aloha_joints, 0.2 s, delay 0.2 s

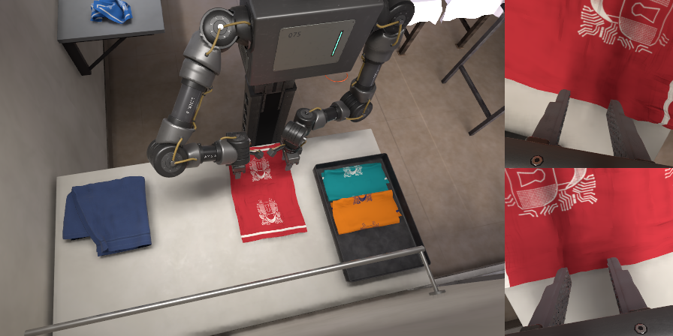R joints 53 37 -112 124 -67 -54 84, 264 -237 869, 10 0 -99, 99 -3 10, 41. L joints 12 4 -79 103 34 -102 -46, 269 -29 868, 10 0 -99, -99 3 -10, 41. Torso joints 923. Base. Camera 767 -373 2089, -38 15 -91, 23 97 7
[0.209, 0.068, -1.380, 1.796, 0.593, -1.783, -0.800, 0.37, 0.931, 0.642, -1.946, 2.171, -1.168, -0.949, 1.470, 0.37, 0.923, 0.000, 0.000, 0.000]

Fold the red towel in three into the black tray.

[0.176, 0.051, -1.327, 1.753, 0.585, -1.761, -0.857, 0.35, 0.912, 0.644, -1.935, 2.125, -1.128, -0.921, 1.415, 0.37, 0.923, 0.000, 0.000, 0.000]
